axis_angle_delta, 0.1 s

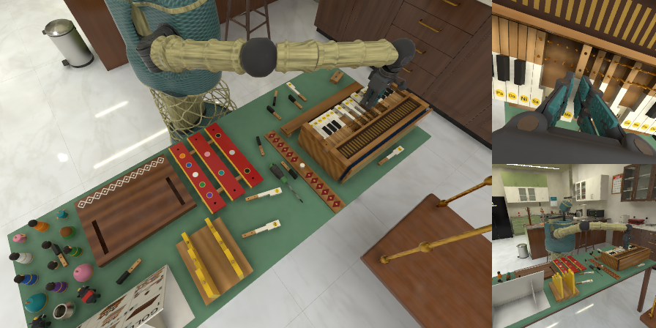R 926 94 140, -1 1 -100, -39 -92 0, 12. Base. Camera 873 -785 890, -27 41 -87, 85 53 -1

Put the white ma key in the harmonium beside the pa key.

position: 0.0 0.0 -0.5; gripper: 0.7
base: 0.0 0.0 0.0
